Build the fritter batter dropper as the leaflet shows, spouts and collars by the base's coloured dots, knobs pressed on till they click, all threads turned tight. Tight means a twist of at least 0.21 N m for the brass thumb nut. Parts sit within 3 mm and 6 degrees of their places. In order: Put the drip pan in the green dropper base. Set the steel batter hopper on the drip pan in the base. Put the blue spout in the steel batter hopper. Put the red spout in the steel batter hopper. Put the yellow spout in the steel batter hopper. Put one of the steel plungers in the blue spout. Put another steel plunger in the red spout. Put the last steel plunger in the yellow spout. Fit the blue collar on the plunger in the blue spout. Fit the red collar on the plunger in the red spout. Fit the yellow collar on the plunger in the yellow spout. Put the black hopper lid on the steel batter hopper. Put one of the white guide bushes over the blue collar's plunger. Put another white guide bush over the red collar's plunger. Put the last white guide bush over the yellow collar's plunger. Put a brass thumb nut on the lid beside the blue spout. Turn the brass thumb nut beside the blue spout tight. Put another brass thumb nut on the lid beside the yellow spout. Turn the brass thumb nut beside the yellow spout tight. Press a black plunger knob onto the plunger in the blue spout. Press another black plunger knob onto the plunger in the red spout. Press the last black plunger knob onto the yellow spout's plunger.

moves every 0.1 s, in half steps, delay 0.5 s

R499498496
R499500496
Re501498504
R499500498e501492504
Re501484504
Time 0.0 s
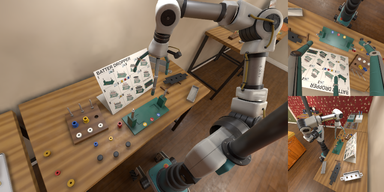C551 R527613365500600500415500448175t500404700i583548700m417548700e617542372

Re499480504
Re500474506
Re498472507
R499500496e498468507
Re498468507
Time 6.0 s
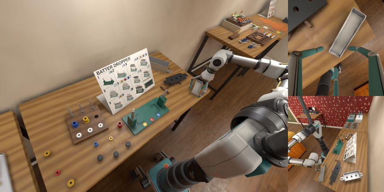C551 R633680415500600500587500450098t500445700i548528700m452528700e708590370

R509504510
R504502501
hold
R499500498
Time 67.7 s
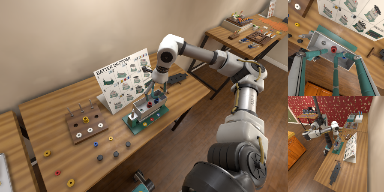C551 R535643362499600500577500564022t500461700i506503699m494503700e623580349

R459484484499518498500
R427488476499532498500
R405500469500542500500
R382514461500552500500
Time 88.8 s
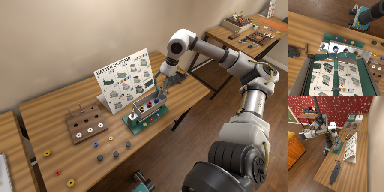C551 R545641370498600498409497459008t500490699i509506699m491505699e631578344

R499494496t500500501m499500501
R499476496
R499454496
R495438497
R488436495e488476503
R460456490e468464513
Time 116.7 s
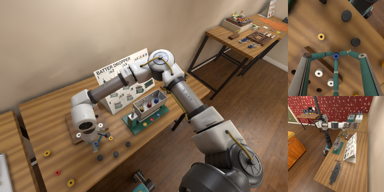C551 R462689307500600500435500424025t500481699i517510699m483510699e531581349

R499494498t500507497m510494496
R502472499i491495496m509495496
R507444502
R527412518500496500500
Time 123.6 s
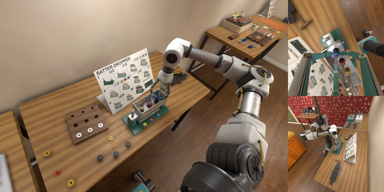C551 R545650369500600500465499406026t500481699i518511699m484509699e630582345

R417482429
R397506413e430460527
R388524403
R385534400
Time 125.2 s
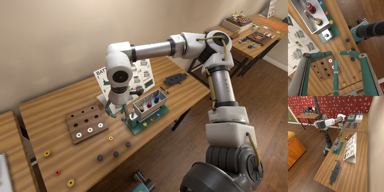C551 R490644324501600500465500406030t500478700i519511699m481511700e571560356

R393562408
R393564408
R393564408
R393566408
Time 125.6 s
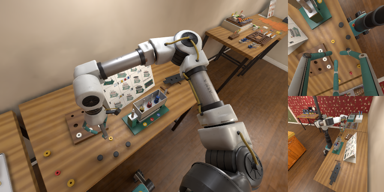C551 R470655307501600500465500406030t500478700i519511699m481511700e544562351

R401562414
R415556427
R436542446
R460528465
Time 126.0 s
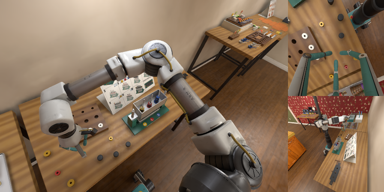C551 R450667291501600500465500406030t500478700i519511699m481511700e520569339

R478516479
R491508488
R497504495
hold
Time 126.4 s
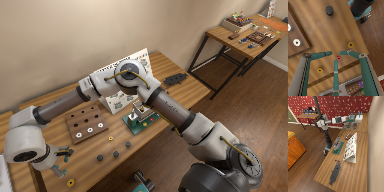C551 R432678275501600500465500406030t500478700i519511699m481511700e501580324

hold
hold
hold
hold
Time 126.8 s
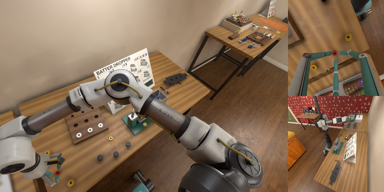C551 R426683270500600500465500406030t500478700i519511699m481511700e497584318

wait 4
R501514504
R498530509499502498500
R498540507
R499536502
R501522498
R501508498
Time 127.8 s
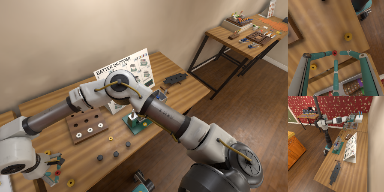C551 R426683270500600500465500406030t500478700i519511699m481511700e497584318

hold
hold
Rt500503500i498499500m503498500
Rt500505500i496498500m505497500
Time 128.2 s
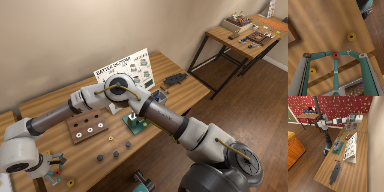C551 R425689271501600500465500406030t500478700i519511699m481511700e496588318

Rt500505500i496498500m505497500
Rt500505500i496498500m505497500
Rt500505500i496498500
Rt500501500i499500500
Rt500504498i494496498m507496497
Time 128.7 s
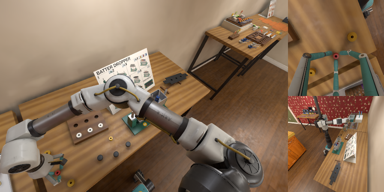C551 R425690271500600500465500406029t500479700i519511699m482510700e496589318

Rt500508497i490493496m512493495
R502496499
R505480503m510495496
R512460507i490495496
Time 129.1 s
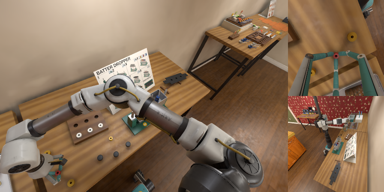C551 R425690271500600500465500406018t500485700i514508700m487507700e496589318

R536442526
R562434546m509494496
R584428569
R597426578
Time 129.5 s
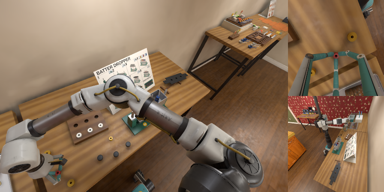C551 R425690271500600500465500406016t500486699i514507699m489507699e496589318

R605426584500500500500
R609428583
R609428585e620448570
R607430584
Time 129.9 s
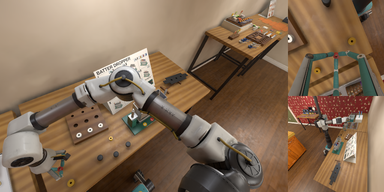C551 R431682276500600500465500406016t500486699i513508699m488507699e501582324

R605430584
R607434584
R607434585
R607434585
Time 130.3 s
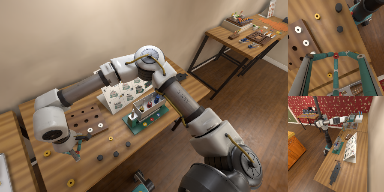C551 R449669291499600500465500406016t500486699i513508699m488506699e520571340

R607434585
R607436585e646490511
R609438585
R609438585
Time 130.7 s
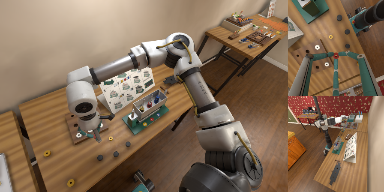C551 R469656308499600500465499406016t500486699i513508699m488506699e545563351

R609440585
R608442587
R610446589e622522476
R608448587e613524472
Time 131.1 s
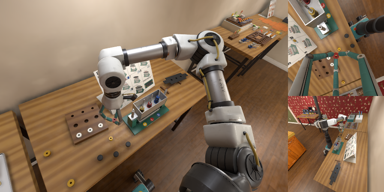C551 R489644324499600499465499406016t500486699i513508699m488506699e572561356

R598458575e596526473
R581470564e572524477
R555484543e547518483
R534494526i491494497m510496497e529516490
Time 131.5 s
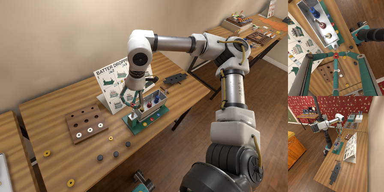C551 R509633341499600499465499406016t500486699i513508699m488506699e597563355

R515500510
R507502502
R501502498
hold
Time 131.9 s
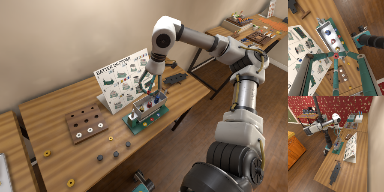C551 R527626356499600499465499406016t500486699i513508699m488506699e615567350

hold
Rm509494497
hold
hold
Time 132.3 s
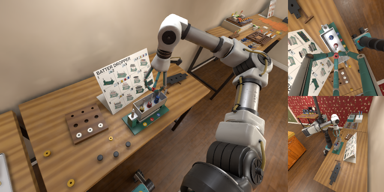C551 R532626360500600499465499406016t500486699i513508699m489507699e619569349

hold
hold
R497498497
hold
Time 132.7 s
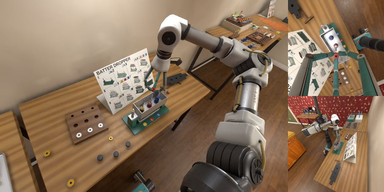C551 R532626360500600499465499406016t500486699i513508699m488507699e619569349

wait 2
R503512497502500499500
R505528497
R505542497
R503544497
R501536498
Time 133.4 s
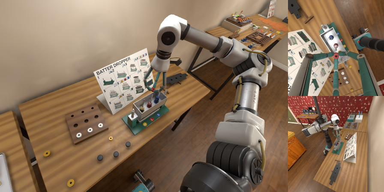C551 R532626360500600499465499406016t500486699i513508699m488507699e619569349

R501526498
hold
hold
R499498496
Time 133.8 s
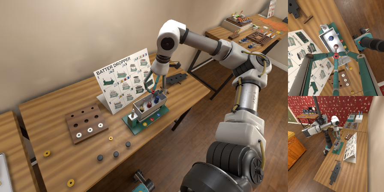C551 R533632360500600500465500406016t500486699i513508699m488507699e620571349

hold
hold
R499524498
R499550498
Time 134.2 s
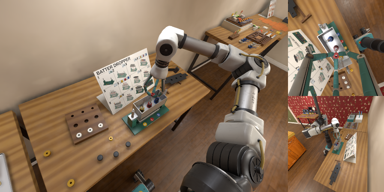C551 R533637360500600500465500406016t500486699i513508699m488507699e620573349

R499574498i490495496
R499578496e508520500
R499566496
R499546496
R499524496
hold
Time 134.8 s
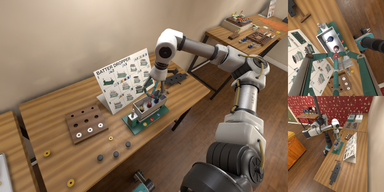C551 R533641360500600500465500406016t500486699i513508699m488507699e621574349

hold
hold
Rt500503499i496497499m505497498
Rt500501500i500501500m500500501
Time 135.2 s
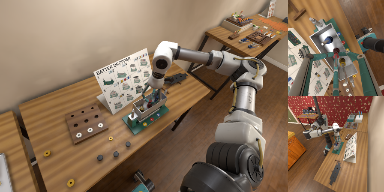C551 R533653360500600500465500406016t500486699i513508699m488507699e621577350

Rt500499500i501501500m499501500
Rt500499500i502501500m499501500
R501498496t500498500i503501500m499501499
Rt500498499i504502500m498502499
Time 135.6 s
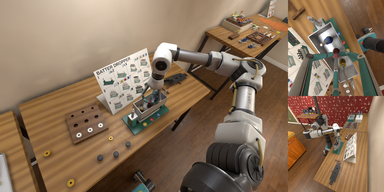C551 R533654360500600500465500406016t500486699i512508698m488506700e621577350

Rt500495500i507504501m495503500
Rt500496500i510505502m496503500
Ri511505502
Ri510505502
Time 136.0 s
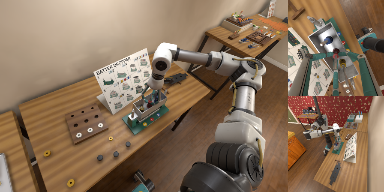C551 R533655360500600500465500406019t500483699i512508698m486507700e621577350

hold
R501496496i507504502
R501480496i506503502
R501454496
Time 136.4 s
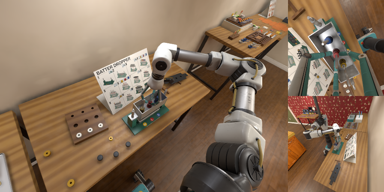C551 R533655360500600500465500406028t500479699i516510698m481510700e621578350

R499420498
R499386496i502501500
R497376495i495497499
R491390490i494497499e491464496
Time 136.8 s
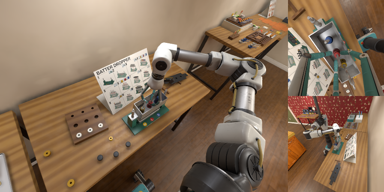C551 R533654360500600500465500406032t500478699i521512700m481511699e621578350

R473424474i495497499e474462503
R446458452
R417490429
R398518411
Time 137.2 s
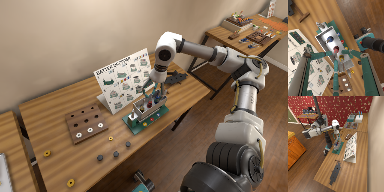C551 R533639360500600500465500406035t500478699i525514701m481511699e621575349

R390542403e399472525
R387558401
R392570404
R396578410
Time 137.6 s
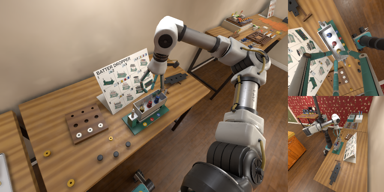C551 R527627355500600500465500406031t500478699i519511700m481511699e616567350

R403588414
R408598419e382522508
R419612428e387532503
R432624437
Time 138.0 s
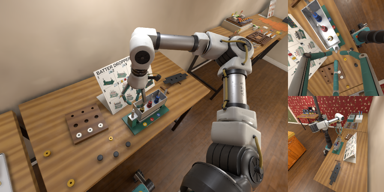C551 R507635338501600501465501406031t500478699i519511699m481511699e596561354

R450628453
R472620472
R488596487
R498564494
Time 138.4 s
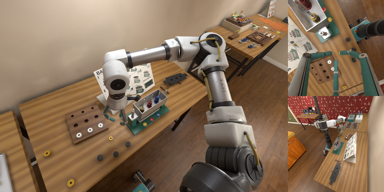C551 R489652323501600501465501406031t500478699i519511699m481511699e571562357

R499536496
R499516498
R499508498
hold
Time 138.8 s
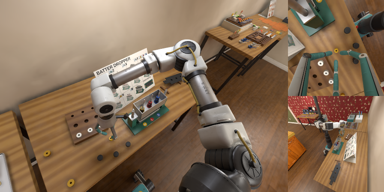C551 R480675316501600500465501407031t500478699i519511699m481511699e554572356

hold
hold
hold
hold
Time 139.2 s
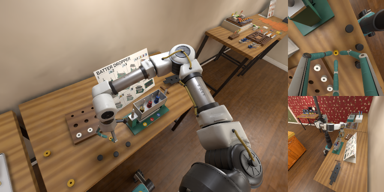C551 R480682315500600500465501406031t500478699i519511699m481511699e551577357

R501516498
R501532498498500501500
R501542498e497522503
R499536498
R499520496
R501510496
hold
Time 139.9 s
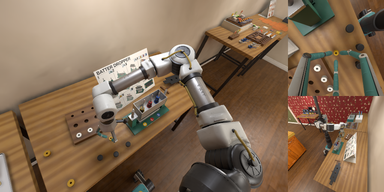C551 R480683315500600500465500406031t500478699i519511699m481511699e551577357

hold
hold
Rt500502500i498499500m502499500
Rt500504500i496498500m504498500
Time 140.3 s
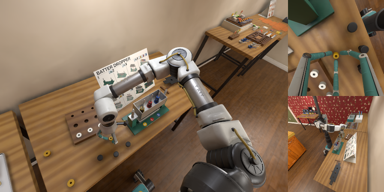C551 R480690315500600499465499406031t500478699i519511699m481511699e550581357

Rt500504500i496498500m504498500
Rt500504500i496498500m504498500
Rt500504500i496498500m504498500
Rt500504500i496498500m504498500
Rt500502499i496498498m504498498
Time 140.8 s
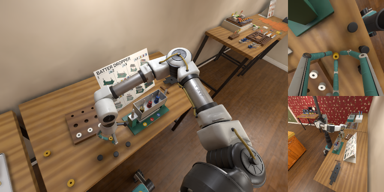C551 R481690315500600499465499406030t500479699i519511699m481511699e550581357

Rt500506497i491495496m509495496
R499494498t500507497i490494496m510494496
R499472498
R502442499
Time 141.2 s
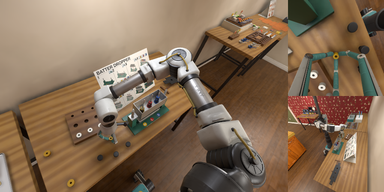C551 R481690315500600499465499406019t500484699i514508700m486508700e550581357

R510406506
R521378515
R536364528
R549364539e593440500
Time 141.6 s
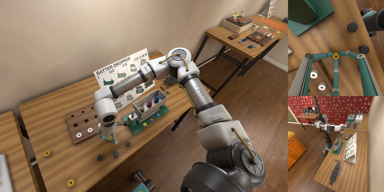C551 R481690315500600499465499406016t500486698i513507699m488507699e550581357

R563370550e607446497
R571378558
R577388566
R583396571
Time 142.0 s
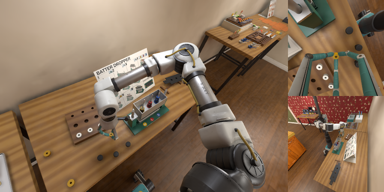C551 R482675317500600500465499406016t500486698i513507699m488507699e556573358

R588404574
R590410576
R582426569e598502478
R571444558
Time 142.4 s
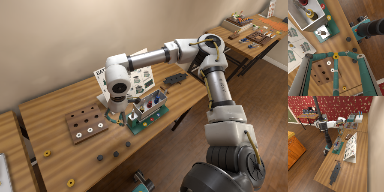C551 R493651326499600500465499406016t500486698i513507699m488507699e575563357

R550464541
R529480525
R514490513
R505496503
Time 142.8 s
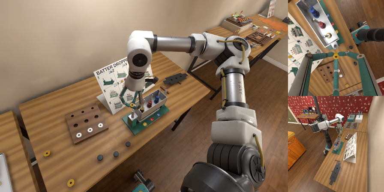C551 R508633340499600499465499406016t500486698i513507699m488507699e597562355

R502498499502500499500
R501498498
R501498496502500499500
hold
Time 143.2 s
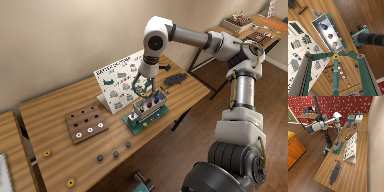C551 R519626349499600499465499406016t500486698i513507699m488507699e608563352

R499498496
hold
hold
R506514498
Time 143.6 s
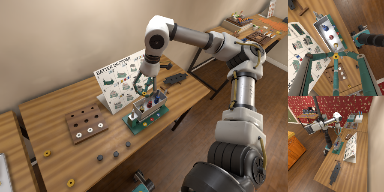C551 R520625350500600499465499406016t500486698i513507699m488507699e608563352

R510530497
R510542497
R506542498m508493497
R503536497
